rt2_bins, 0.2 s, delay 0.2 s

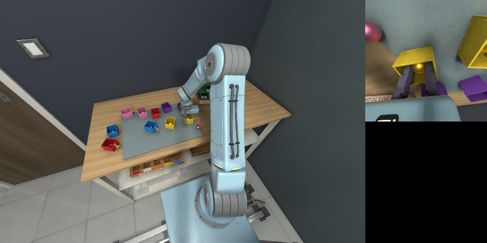R 532 -35 39, 0 0 -100, 18 98 0, 27. Base. Camera 15 160 626, 63 -21 -75, -32 -95 0

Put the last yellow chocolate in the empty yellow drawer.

0 128 128 128 128 128 128 106 128 128 128
